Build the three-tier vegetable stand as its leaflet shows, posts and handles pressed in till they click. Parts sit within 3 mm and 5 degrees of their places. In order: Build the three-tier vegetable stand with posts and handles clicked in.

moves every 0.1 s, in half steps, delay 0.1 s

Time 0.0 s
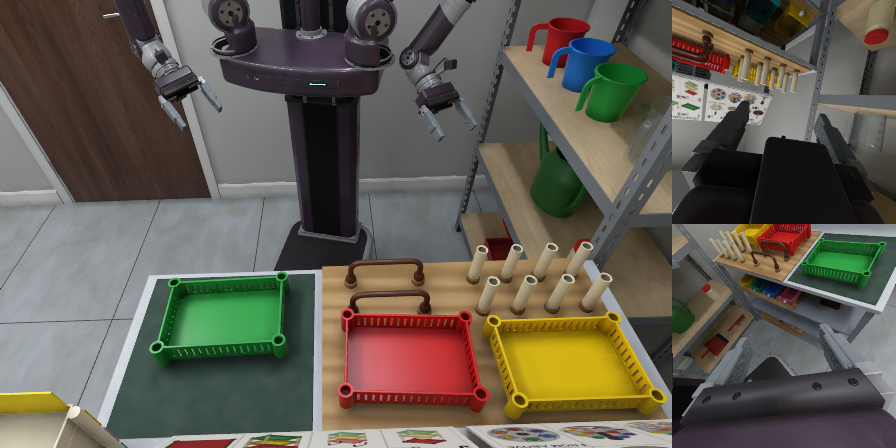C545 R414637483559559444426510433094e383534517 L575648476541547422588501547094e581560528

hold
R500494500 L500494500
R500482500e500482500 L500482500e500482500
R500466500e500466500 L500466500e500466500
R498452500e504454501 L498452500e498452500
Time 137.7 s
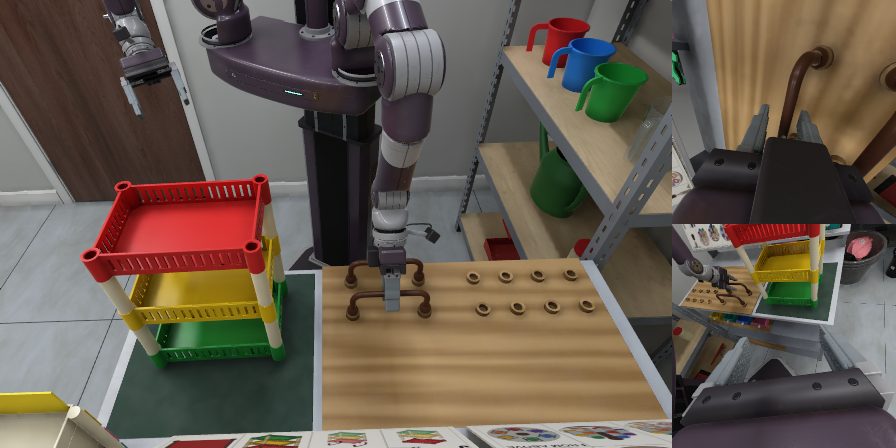C545 R402618461538559429409510459094e383515504 L524683370502586449499551586042e525565392

L500500502
L500500502500500500460
L500500502500500500460
L500498502500500500476
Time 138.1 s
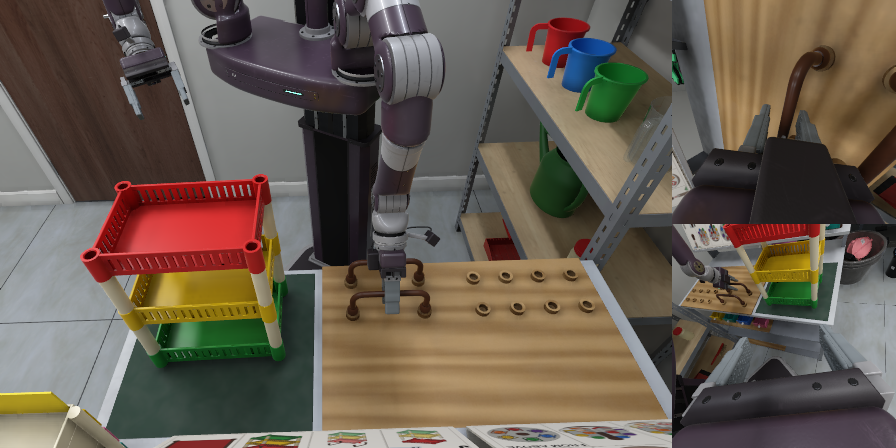C545 R402618461538559429409510459094e383515504 L524684370502586449498551586024e525565392

hold
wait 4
L498498502
hold
hold
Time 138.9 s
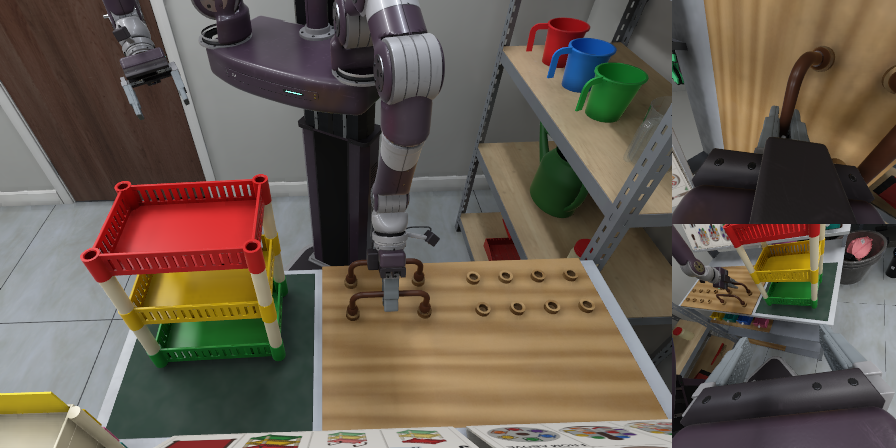C545 R402618461538559429409510459094e383515504 L524684370502586449498551586016e524565392

hold
L500476504
L498450502
L488424501500502500500
L476404501498504500500
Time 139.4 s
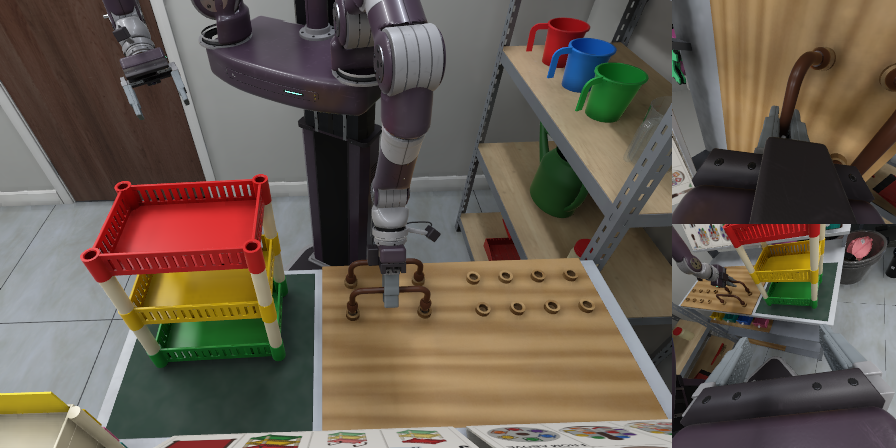C545 R402618461538559429409510459094e383515503 L524679370502586449498551586016e524560393

L464394500498508500500
L455394497500512500500
L451396496500512502500
L449396496500514502500
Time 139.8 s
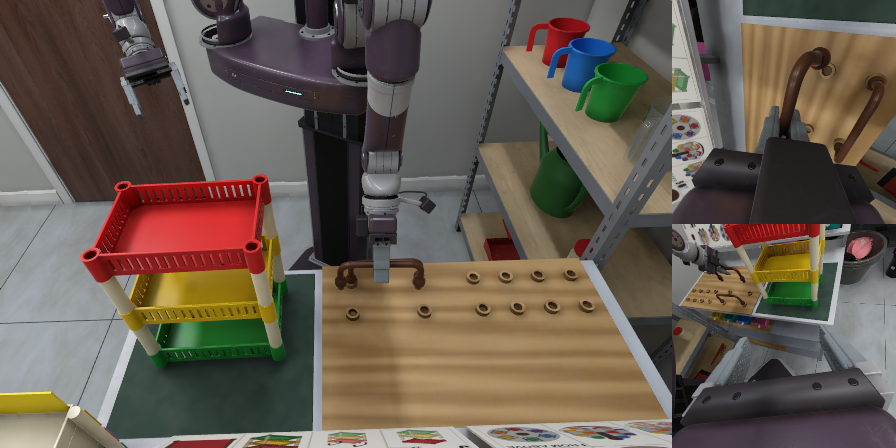C545 R402618461539559429409510459094e383515503 L517658370499586449503551586016e517539398

L449396496500516502500
L449396496500516500500
L449394496500516500500
L449396498500518502500
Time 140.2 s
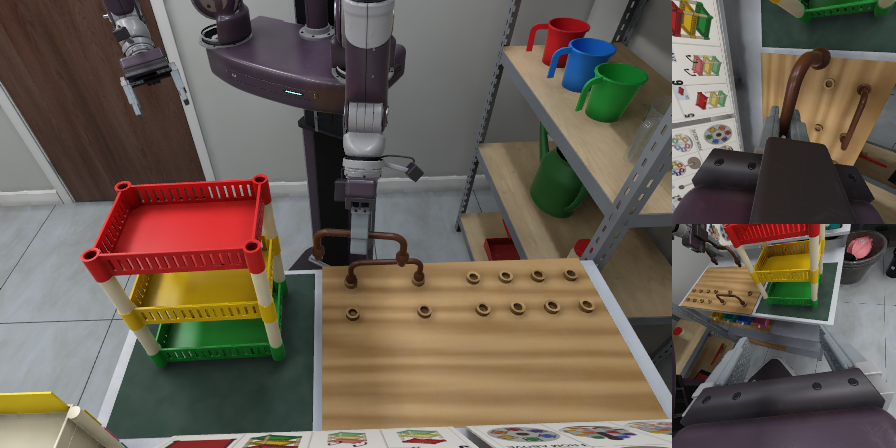C545 R402618461539559429409510459094e383515503 L506635369494586449512551585016e510517411

L447394496500520502500
L447396496500520502500
L453410497500518502500
L459424497500516502500
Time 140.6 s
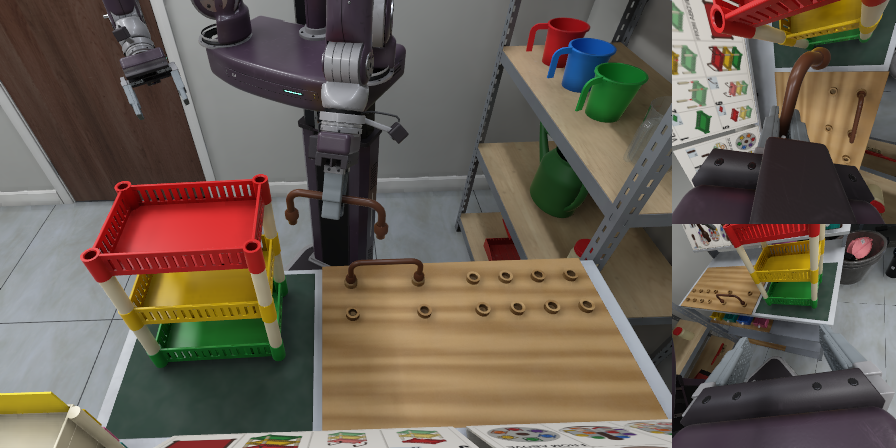C545 R402618461539559429409510459094e383515503 L494613369487586450523552583016e507502429

L461436496500516502500
L457452497500518502500
L451468498500520502500
L449474498500522502500
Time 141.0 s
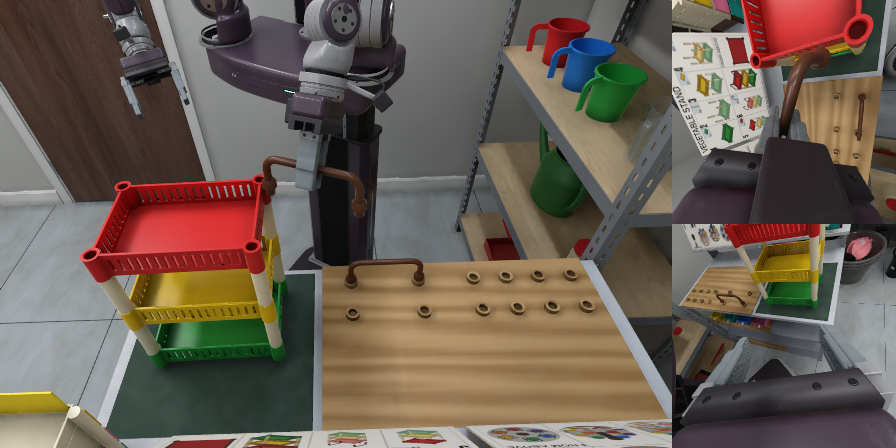C545 R402618461539559429409510459094e383515504 L485599368481585452532552579016e507493436

L442480501500528500500
L428486500500534500500
L419492499500538502500
L417494497500540502500
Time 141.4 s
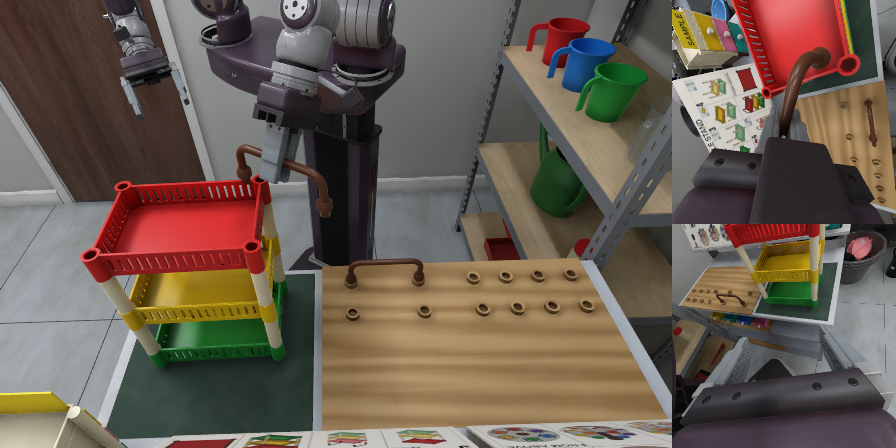C545 R402618461538559429409510459094e383515504 L474596368473585455545553572016e504493436

L415494498500540502500
L415494498500540502500
L415494498498540502500
L415494500498540502500
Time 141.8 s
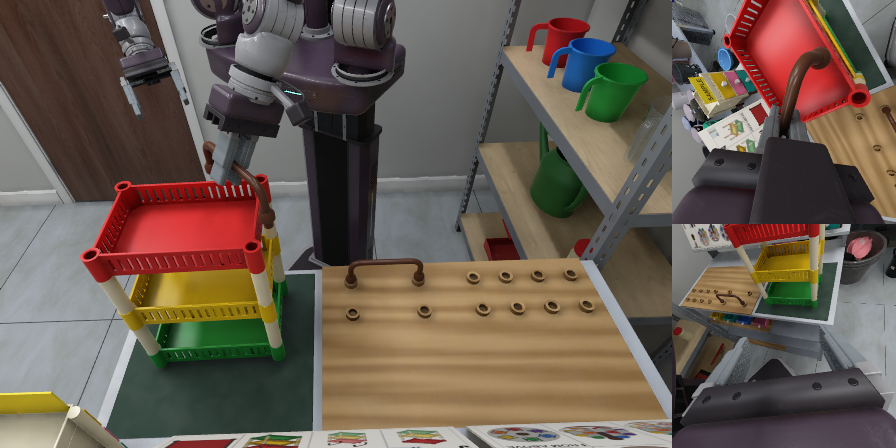C545 R402618461538559429409510459094e384515504 L454595367460585467566552555016e498496430

L411492500498538502500
L407494499498538504500
L401494497498540504500
L397494498500540502500
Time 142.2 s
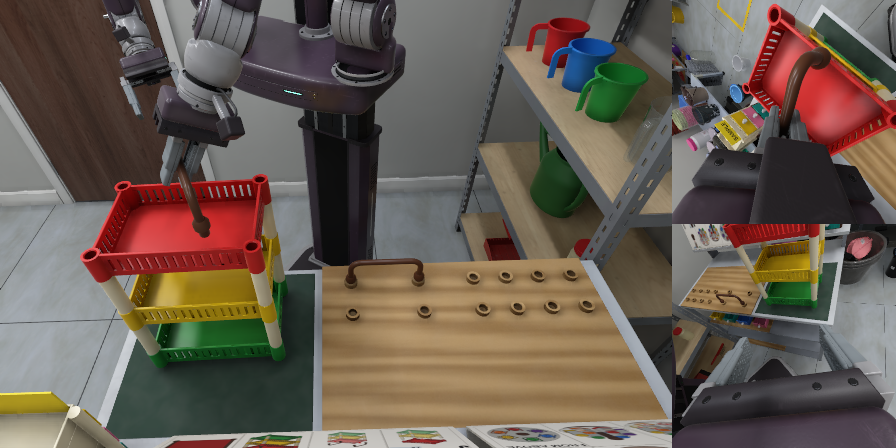C545 R402618461538559429409510459094e384515504 L434595367452585479578553533016e491500424

L393494498500536502500
L391496498498532504500
L409496498498526504500
L433494498498518504500
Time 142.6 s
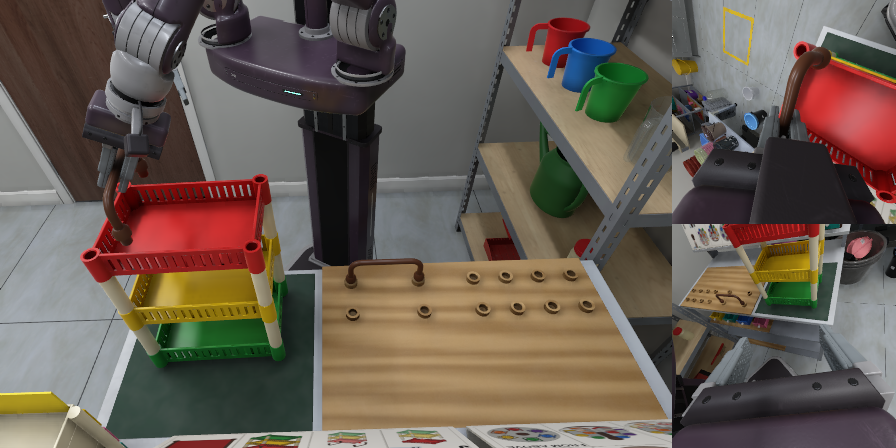C545 R401618461538559429409510459094e384515504 L411595367448585492584552511016e479509418

L462494500498510504500
hold
hold
hold
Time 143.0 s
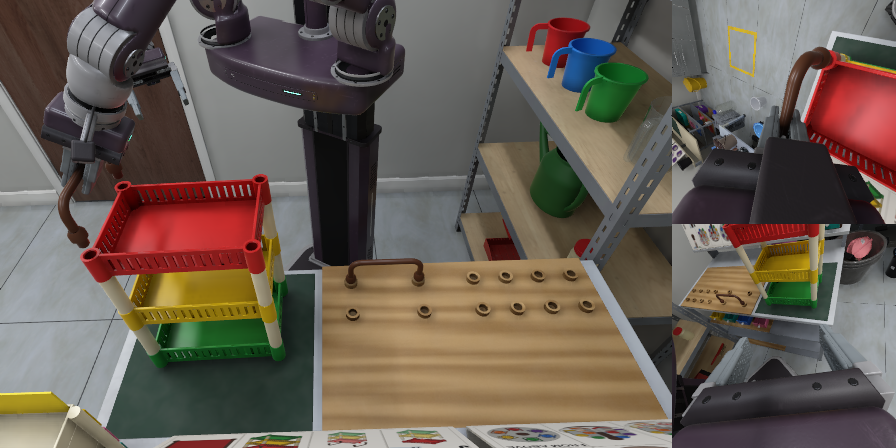C545 R401618461539559429409510459094e384515504 L401594367446584496584554503016e474514415

L502498500
hold
L502500500
L504504498
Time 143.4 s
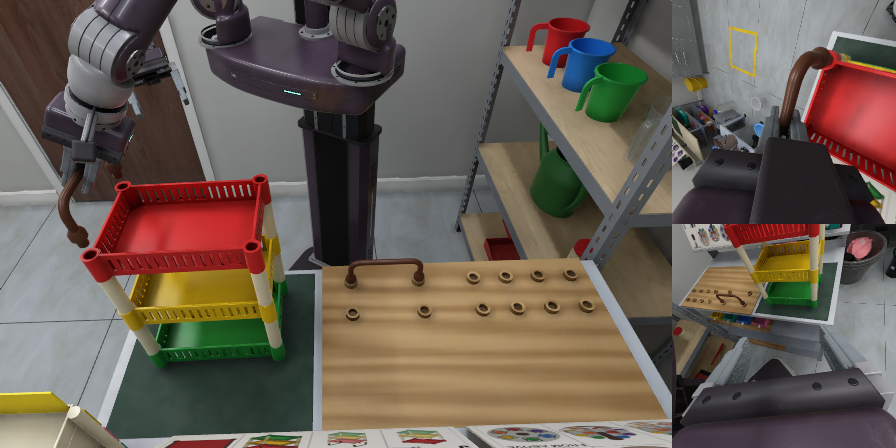C545 R401618461539559429409510459094e384515504 L401594367446584496584554503016e474514415

L504510498
L504514500
L504516500
L504518500
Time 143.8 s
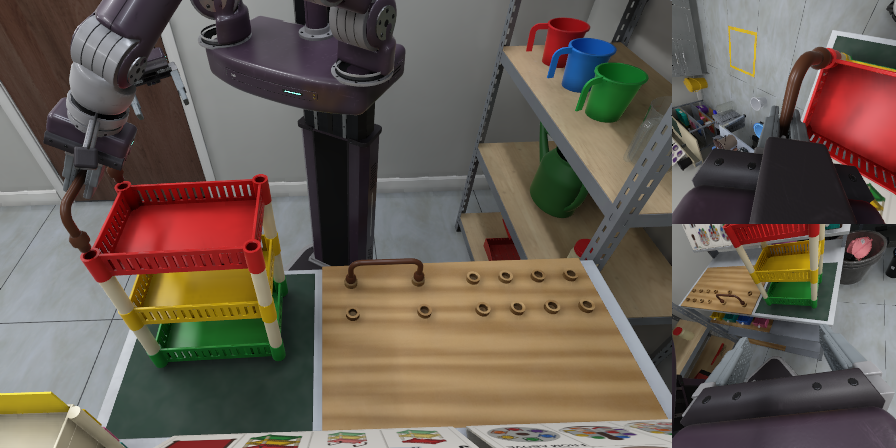C545 R401618461539559429409510459094e384515504 L401596366446584497584554503016e473515414

L502520502
L502520502
L504520502
L504522502
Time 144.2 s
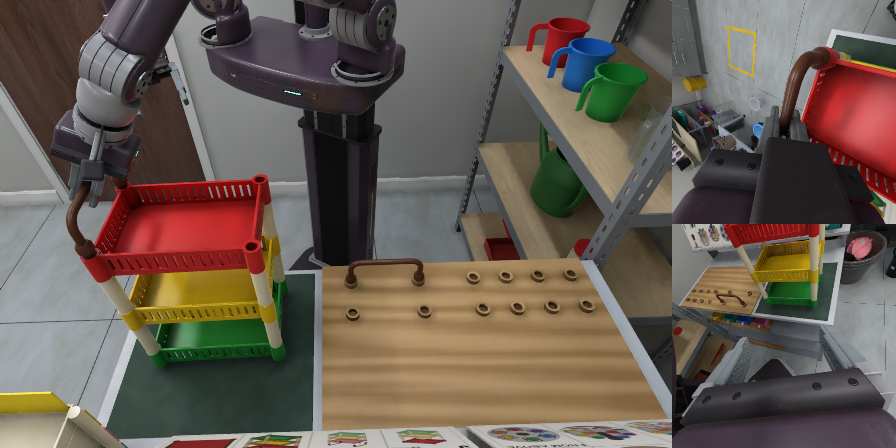C545 R401618461539559429409510459094e384515504 L401601366446584497584554504016e472517413

L502520502
L502524502
hold
L502514502
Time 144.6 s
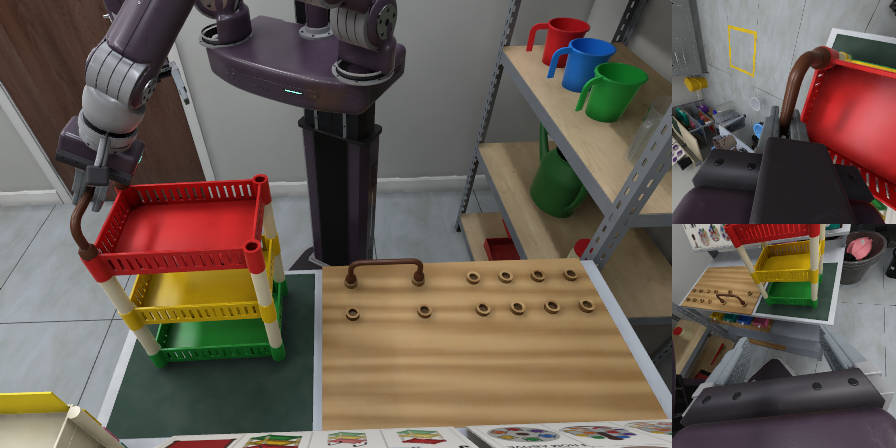C545 R402617461538558429409510459094e383515504 L401603366445584496584555503016e472518412

L504504500
L504494500
L504488502500500500500
hold
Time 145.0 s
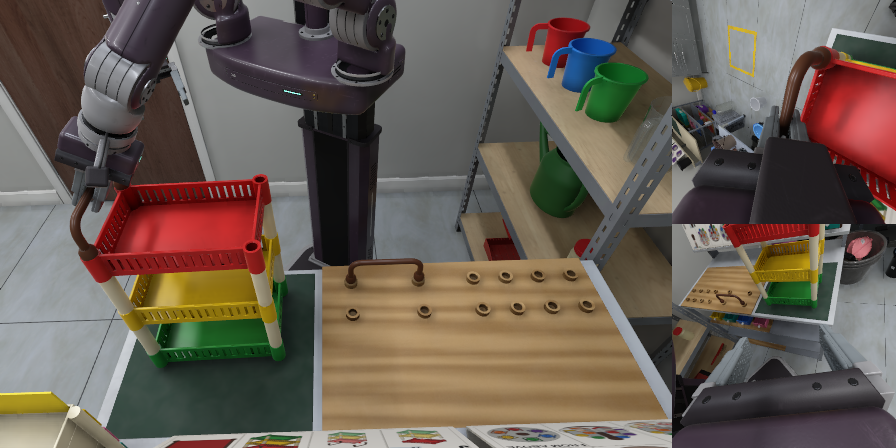C545 R401618461539559429409510459094e383515504 L401603366446584496584554504016e472518413

hold
hold
L502496502
L502500502
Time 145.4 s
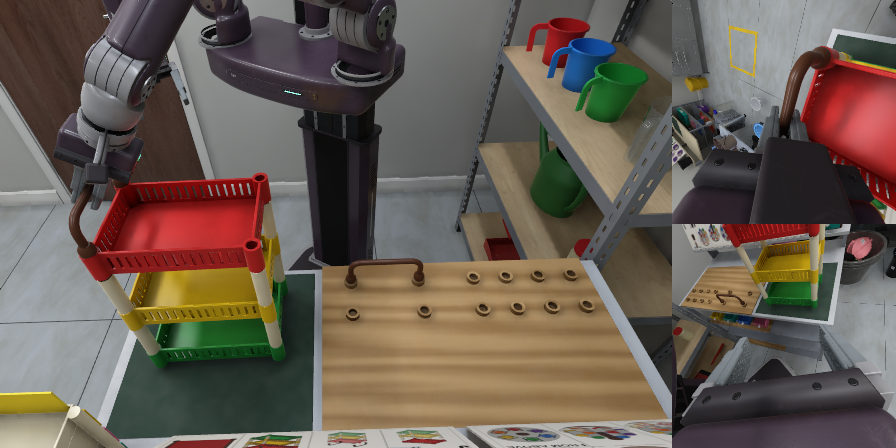C545 R402618461539559429409510459094e384515504 L402602366445584496584555503016e473517413

L502512502
L504520502
L504520500
L504522502
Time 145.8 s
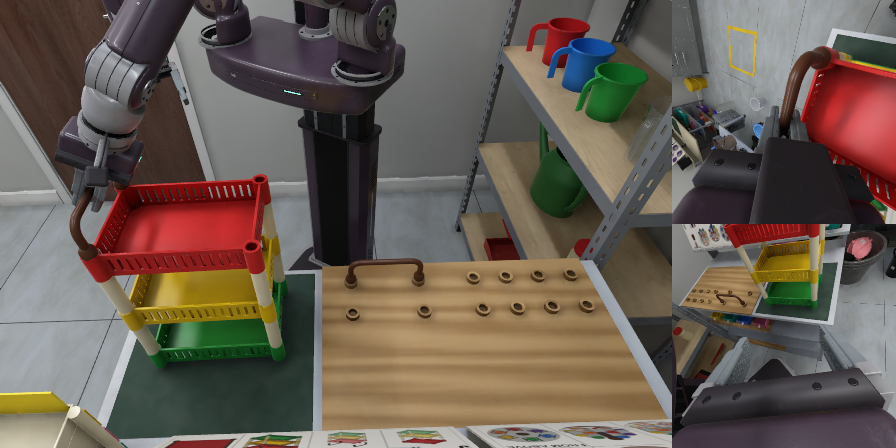C545 R402618461539559429409510459094e384515504 L401603366445584496584555503016e472517413

L504510502
L504502500502500498526
L504498500
L502490502
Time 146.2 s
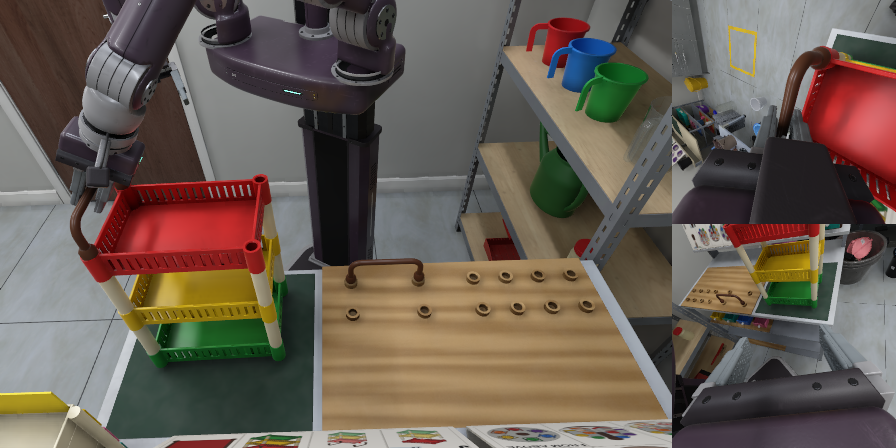C545 R401618461539559429409510459094e383515504 L401603366446584497584554504038e472518412

L505492506498500500500
L504496504
hold
hold
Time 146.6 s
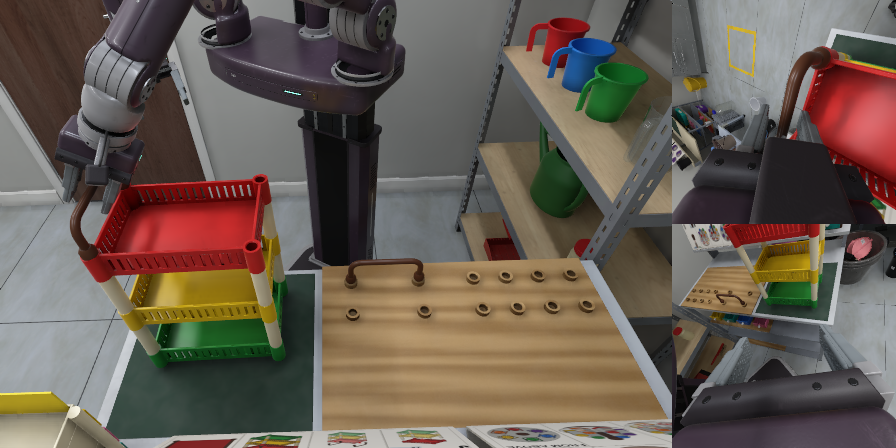C545 R402618461539558429409510459094e384515504 L402602366446584496584554503042e472517413

hold
hold
L504498502
L506498501
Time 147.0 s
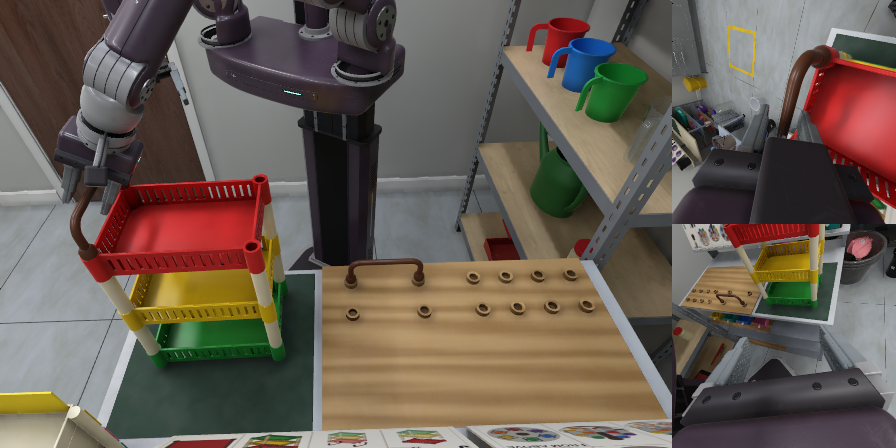C545 R401618461539559429409510459094e384515504 L401603366446584496584554503042e472517413

hold
hold
hold
L514482502
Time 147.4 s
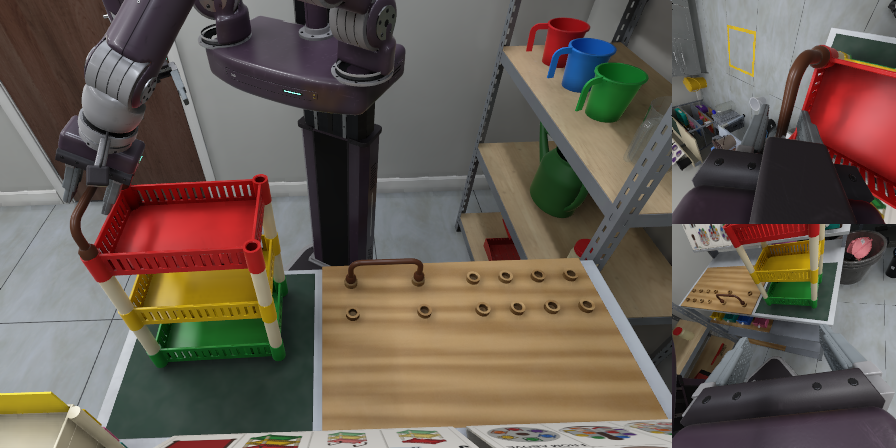C545 R401618461539559429409510459094e384515504 L402603366446584496584554503042e472517413

L529466505500498500500
L549458508500496500500
L566462515502492500500
L585482522502482500500
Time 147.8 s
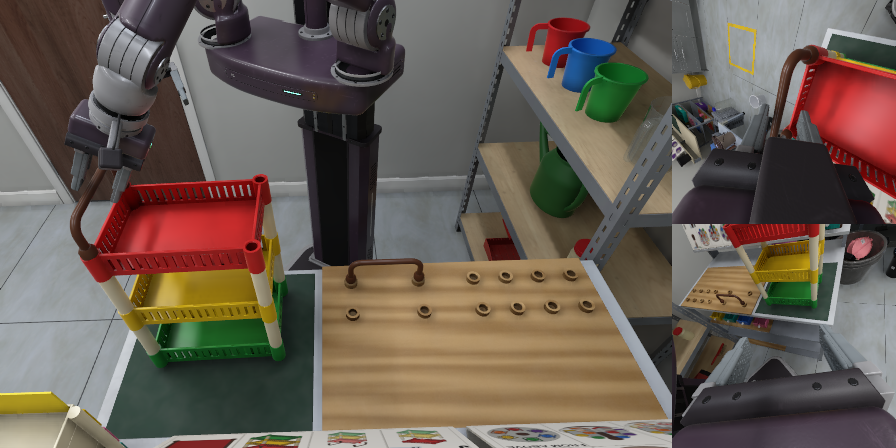C545 R401618461539558429409510459094e383515504 L409596367446584495584554505042e477512415

L598504527502474498500
L602516528502470498500
L602518528502466498500
L598520529504464498500
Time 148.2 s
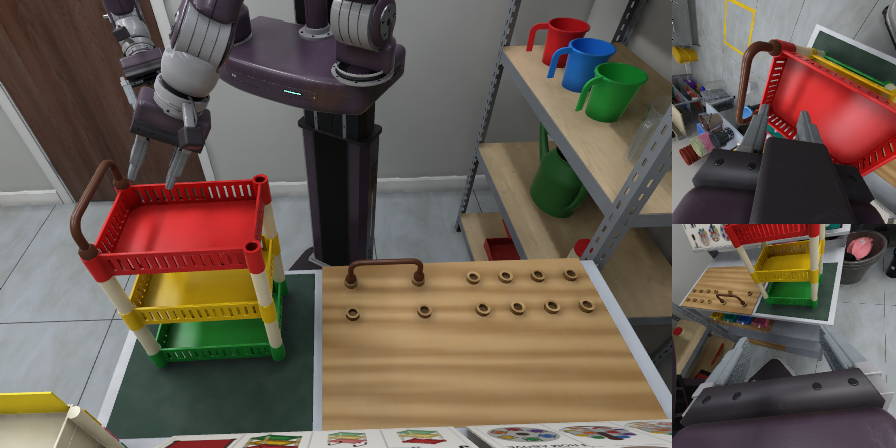C545 R402618461539558429409510459094e383515504 L429597372448584485581554522042e487503422

L592520526504464498500
L587518524502462498500
L583518523502462498500
L581518523502462496500
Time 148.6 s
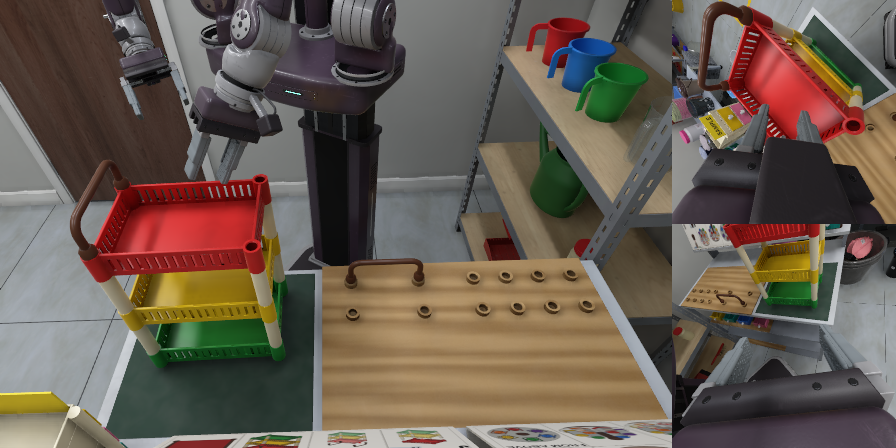C545 R401618461539559429409510459094e383515503 L448600377454585473572553544042e495497429

L579518521502464496500
L579524523504464498500
L579532521504462498500
L577550521502462496500
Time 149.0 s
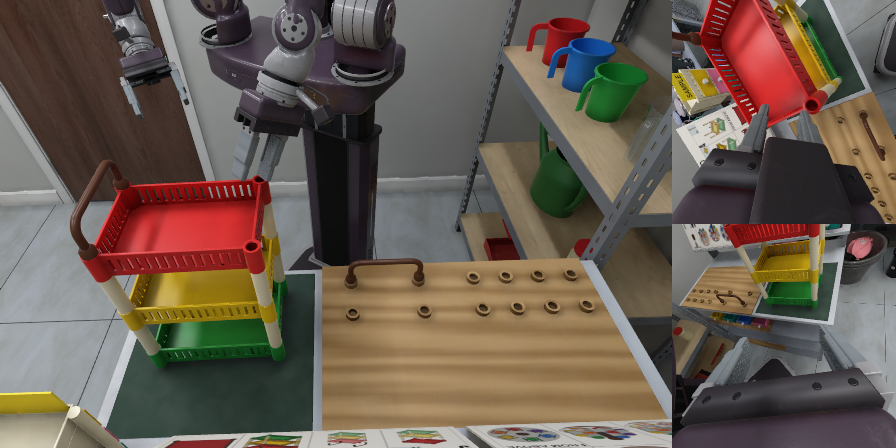C545 R402618461539559429409510459094e383515503 L465605381463586464558552563042e501496435

L577570521502464496500
L575580522502466498500e504548481
Re502500500 L573582522502466498500e491536441
L575584518502466496500e489542421
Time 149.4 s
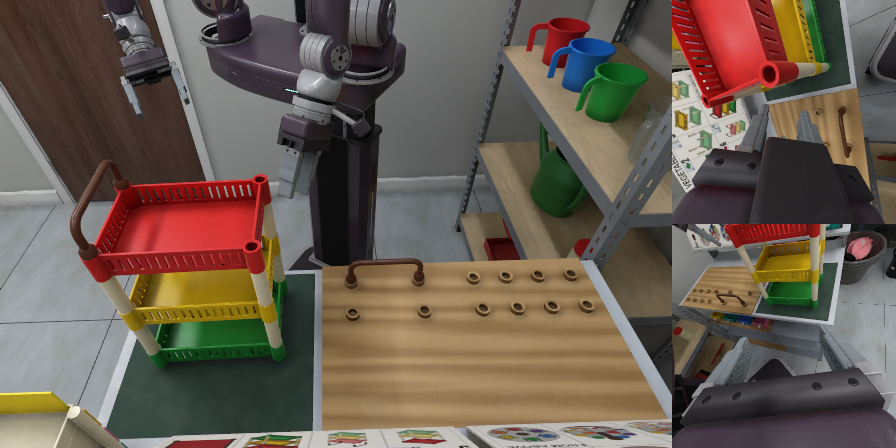C545 R402617461539558429409510459094e383515503 L478618385473586458543550575042e504505437

L575586518502468496500e497556418
L575584520502470496500
L573584522500472496500
L573582524500472498500
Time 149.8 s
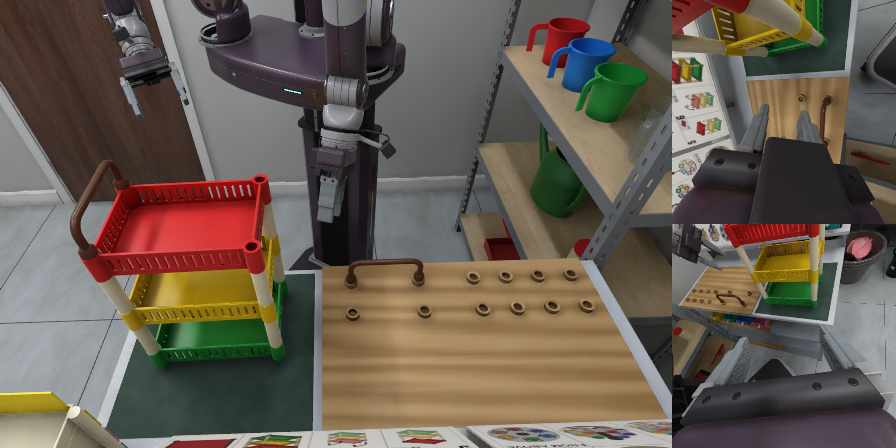C545 R401618461539559429409510459094e384515504 L495638389486588454523548584042e504516420

L571582524500474498500
L571582522502476498500
L571584522502478498500
L569582522500480498500
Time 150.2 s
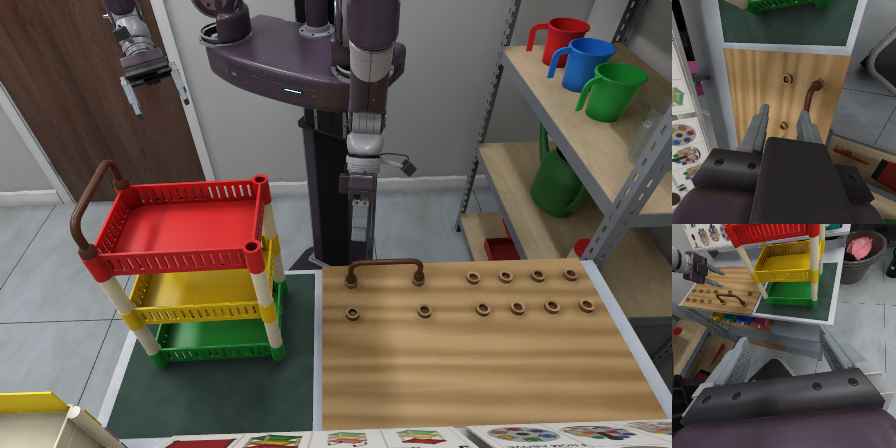C545 R402618461539559429409510459094e384515504 L510656393494588453508548588042e512535409

L563576521500482498500
L550558518500486498500
L536540514500490498500
L519520510
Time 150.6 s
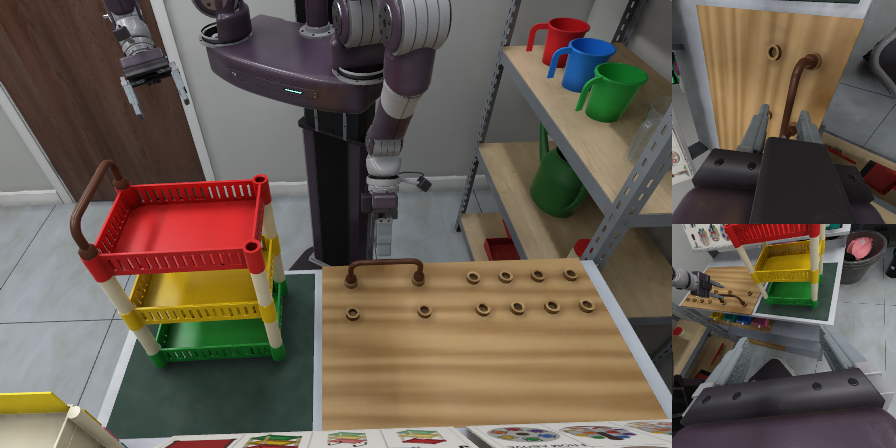C545 R402617461538559429409510459094e384515504 L522671397500588452499548588042e527553406

L506506503
hold
hold
hold
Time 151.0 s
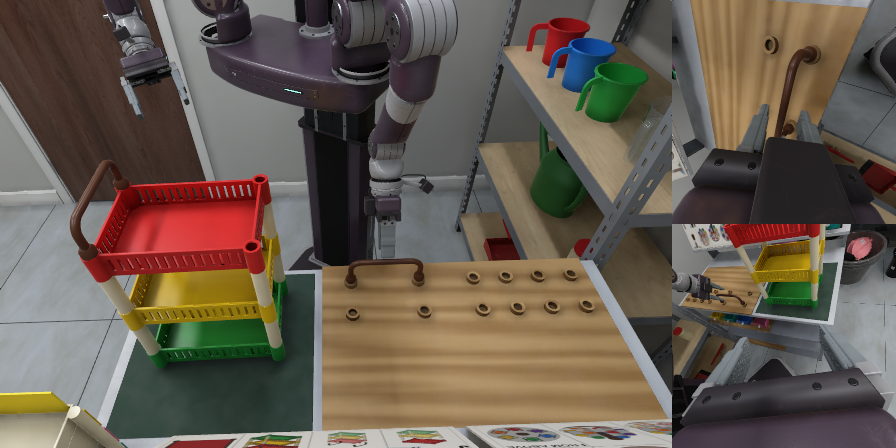C545 R402618461539559429409510459094e384515504 L524673398501588452498548588042e530556406

hold
hold
L498500500
hold
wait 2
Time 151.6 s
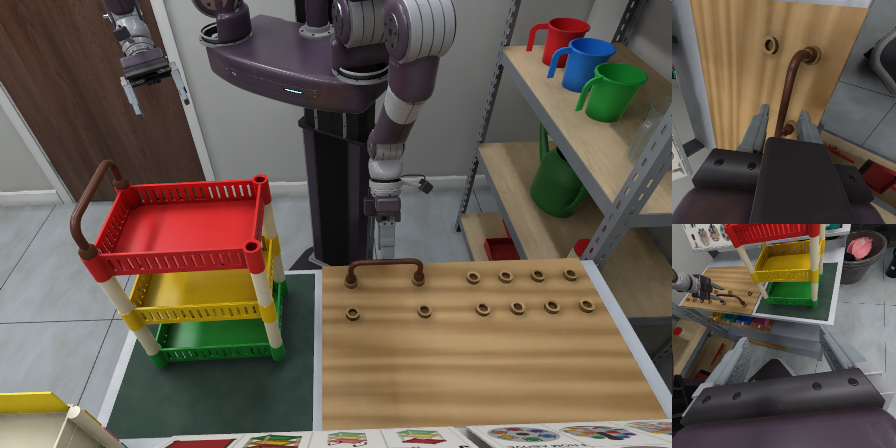C545 R402618461538559429409510459094e384515504 L524673398501588452498548588042e529556406

L501510494
L500524486
L500536482
L502540480
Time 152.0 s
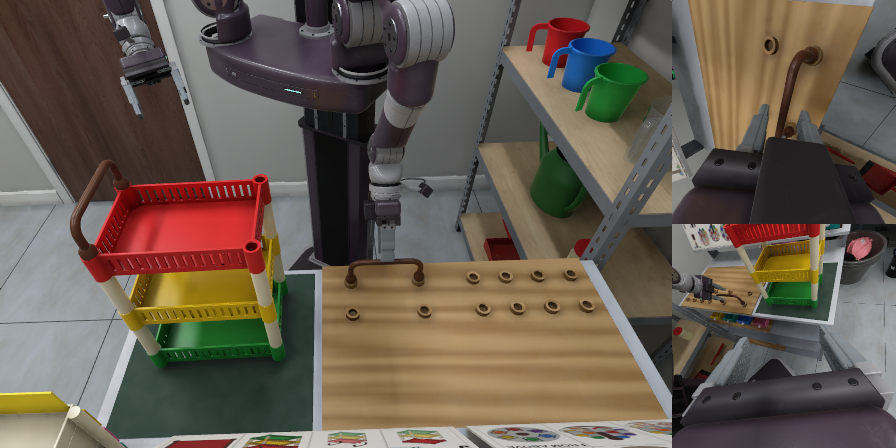C545 R402618461538559429409510459094e384515504 L524675396501588452498548588042e529558405

L502534482
L500526486
L501514492
L500504498
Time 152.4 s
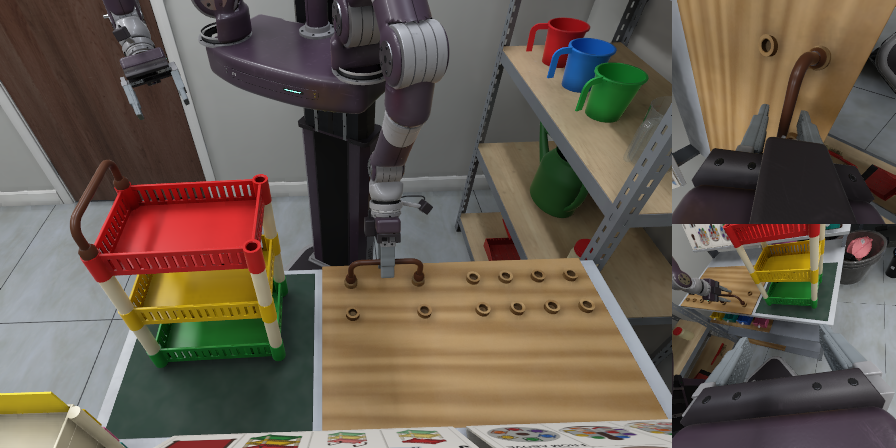C545 R402618461538559429409510459094e384515504 L524683392501588452498548588042e527565403

hold
hold
L502500502500500498460
L502500502500500498460
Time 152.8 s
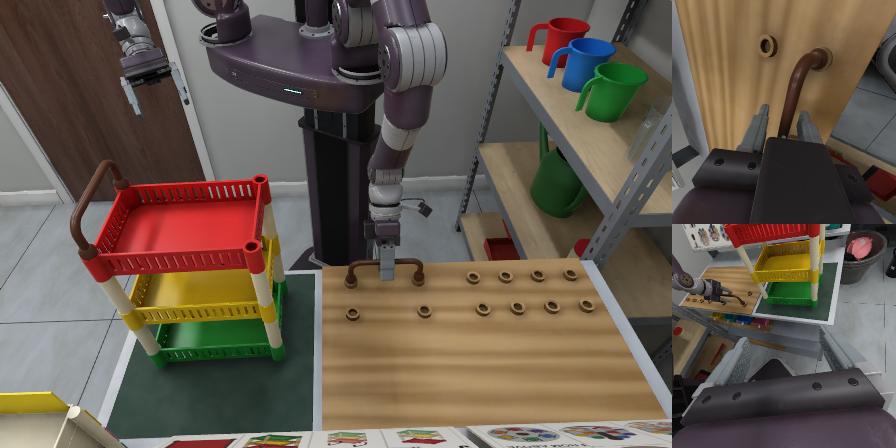C545 R402618461539559429409510459094e384515504 L524684391501588452498548588042e527566403

L500500502500500500467
hold
hold
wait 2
L500476500
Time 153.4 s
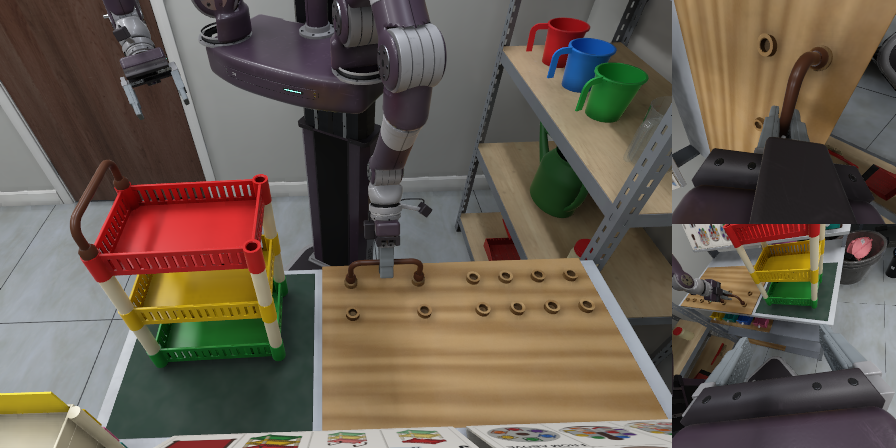C545 R402618461539559429409510459094e384515504 L524684391502588452498548588016e527566403

L496450500500502500500
L485426496500508500500
L472408487500514500500
L455402479500522502500
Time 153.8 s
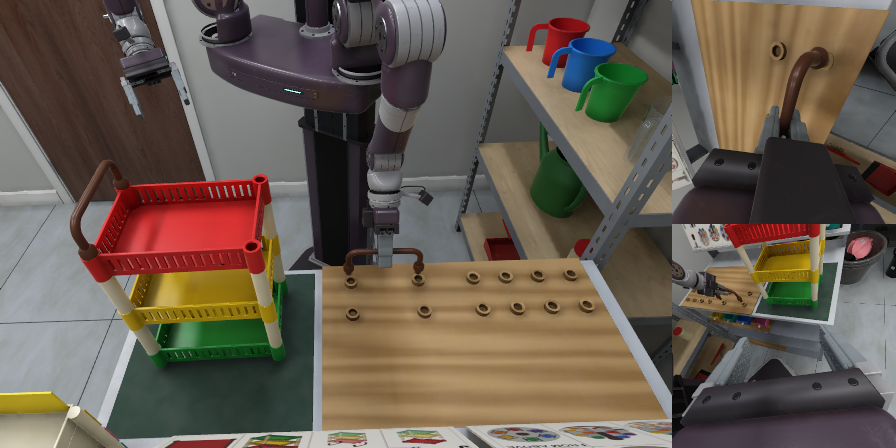C545 R402618461539559429409510459094e384515503 L522672391500588453501547588016e525556404

L443404476498530502500
L441410475498536502500
L441416477498540502500
L445420478500540502500
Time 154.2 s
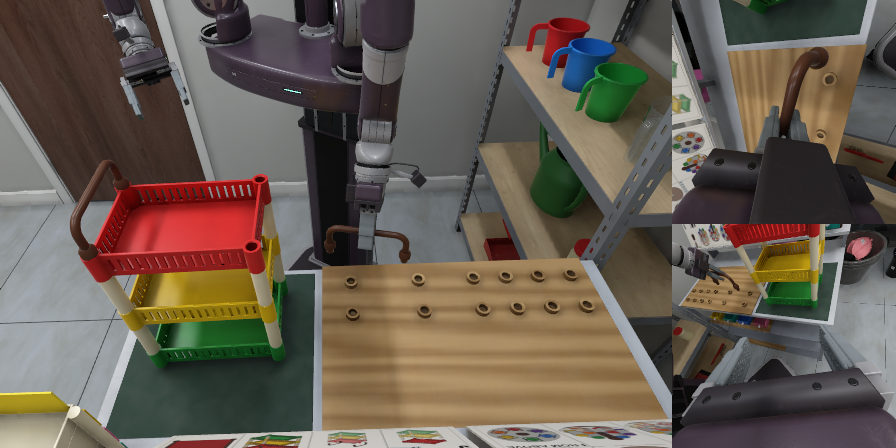C545 R402618461539559429409510459094e384515503 L510652386490588453521548585016e517535408

L449424480498540502500
L452430483498540502500
L454432483500540502500
L454434483500540502500
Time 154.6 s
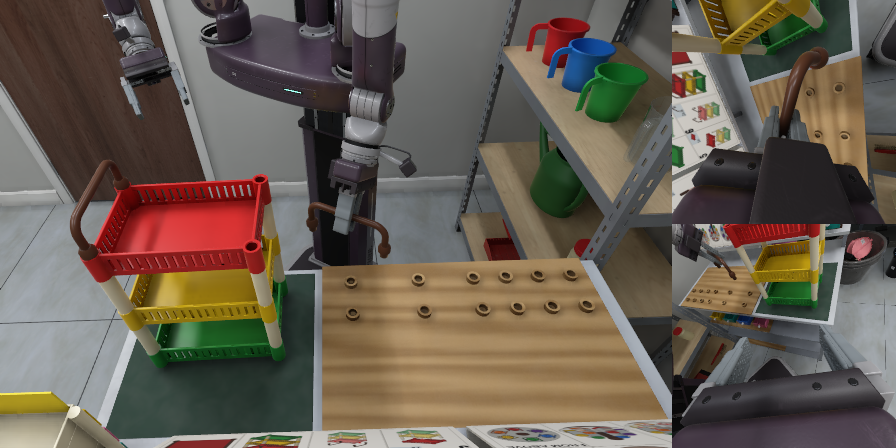C545 R402618461539559429409510459094e384515503 L499637382477588458544548576016e513519415

L456434483498540502500
L456434485498540502500
L456434487500540502500
L456436487500540502500
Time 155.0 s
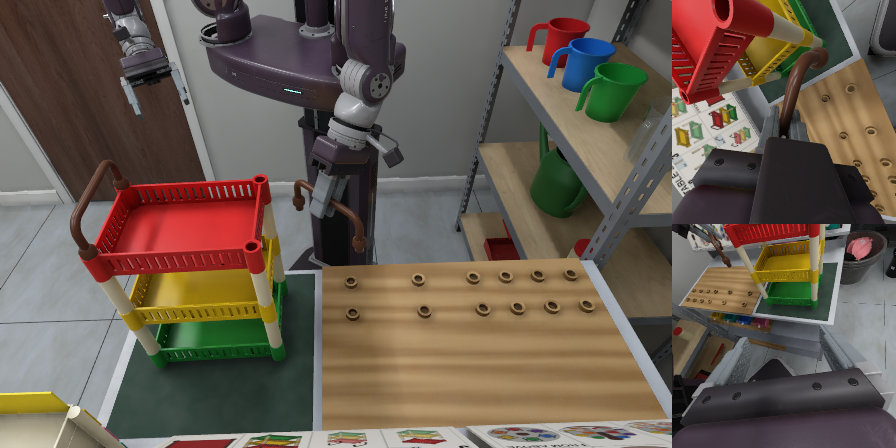C545 R402618461539559429409510459094e384515504 L489622378465587466564549560016e511507420

L456436485500540502500
L456432485500540502500
L454430485500540502500
L452432485500540502500
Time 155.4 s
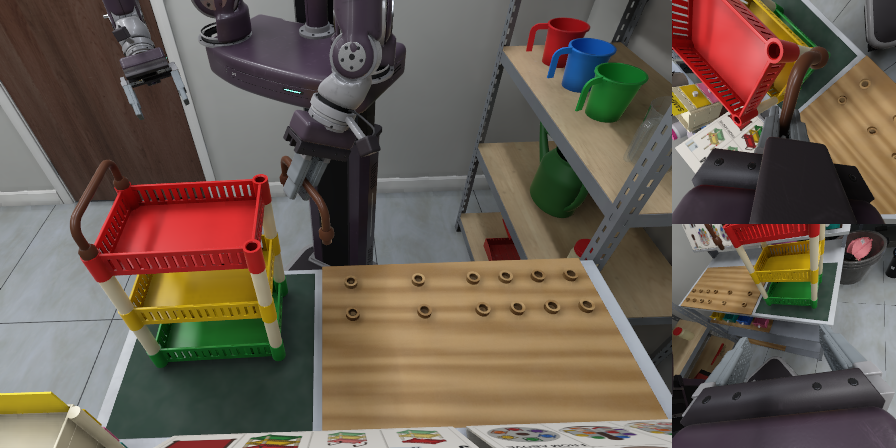C545 R402618461539559429409510459094e384515504 L480608375457587477578549539016e509499423

L450436484500540502500
L447450480500538500500
L445466478500536500500
L449480480498530502500
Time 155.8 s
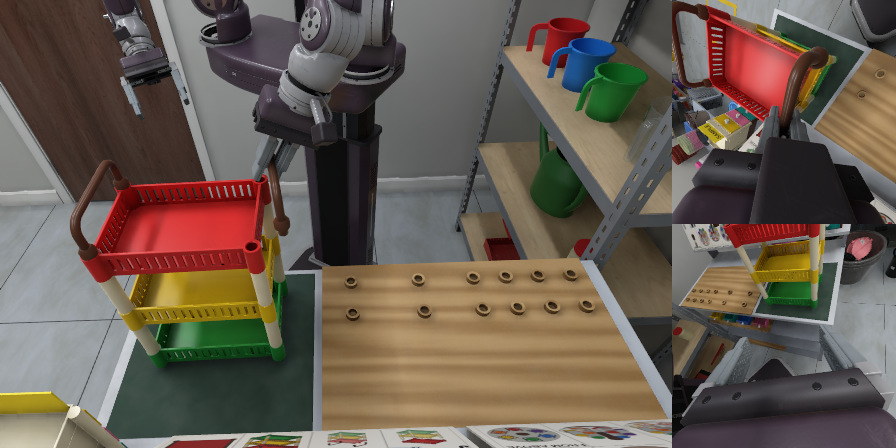C545 R402618461538559429409510459094e384515504 L468597371452587490586549515016e506496425

L462488484498520502500
L481494492500510502500
hold
hold
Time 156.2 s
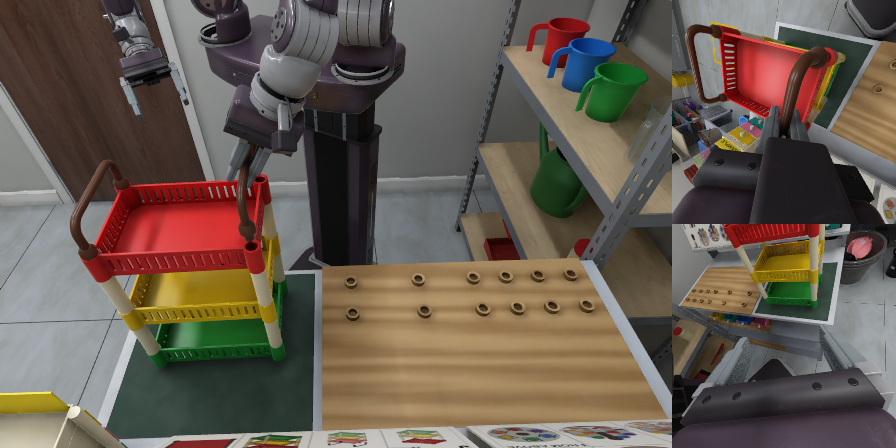C545 R401618461539559429409510459094e384515504 L461595368451587496587549504016e503499421

hold
hold
hold
L500504502498500500500
L502508502
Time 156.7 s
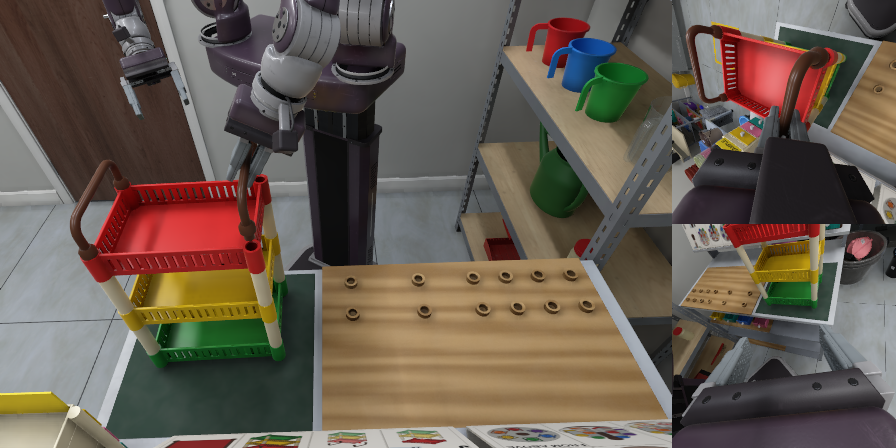C545 R402618461539559429409510459094e384515504 L461595368450587496587550504016e503499421

L504512504
L504516504
L502518502
L502520502
